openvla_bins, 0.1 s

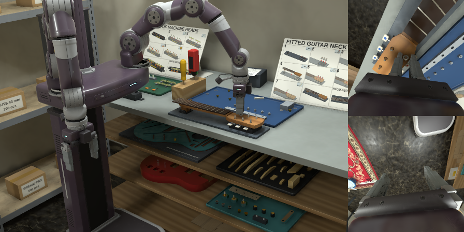R -303 146 1451, 5 92 39, 63 -33 70, 94. L 275 -24 1822, 5 93 38, 25 -38 89, 21. Base. Camera 767, -5 -92 -39

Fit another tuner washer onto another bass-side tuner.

128 128 128 128 128 128 255 128 123 127 128 128 128 58 128 128 128
